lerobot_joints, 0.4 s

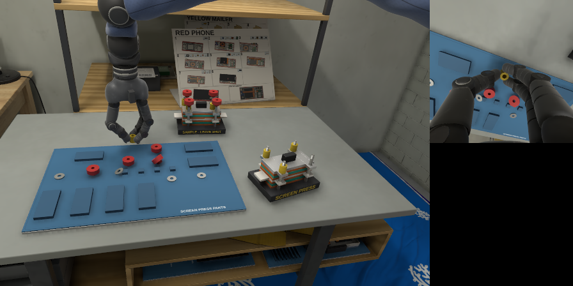R joints 104 9 -121 72 -66 21 -108, 915 2 58, 1 0 -100, -13 -99 0, 2, tips 0 -12 176, 15 11 177, -15 15 178. Torso joints 634. Base. Camera 170 296 522, 66 -54 -52, -60 -80 7
{"j1.pos": 104.3, "j2.pos": 8.9, "j3.pos": -121.2, "j4.pos": 72.5, "j5.pos": -66.0, "j6.pos": 21.3, "j7.pos": -108.1, "grip.pos": 1, "thumb_x.pos": 0.0, "thumb_y.pos": -11.7, "thumb_z.pos": 176.3, "index_x.pos": 15.2, "index_y.pos": 10.9, "index_z.pos": 177.1, "middle_x.pos": -15.2, "middle_y.pos": 14.5, "middle_z.pos": 178.1, "t1.pos": 634.4, "forward.pos": 0.0, "left.pos": 0.0, "turn_left.pos": 0.0}

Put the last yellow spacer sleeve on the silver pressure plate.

{"j1.pos": 110.9, "j2.pos": 11.5, "j3.pos": -119.7, "j4.pos": 77.3, "j5.pos": -69.2, "j6.pos": 24.8, "j7.pos": -106.8, "grip.pos": 0, "thumb_x.pos": 0.0, "thumb_y.pos": -3.6, "thumb_z.pos": 172.7, "index_x.pos": 15.2, "index_y.pos": 7.9, "index_z.pos": 176.0, "middle_x.pos": -15.2, "middle_y.pos": 5.6, "middle_z.pos": 174.5, "t1.pos": 634.3, "forward.pos": 0.0, "left.pos": 0.0, "turn_left.pos": 0.0}
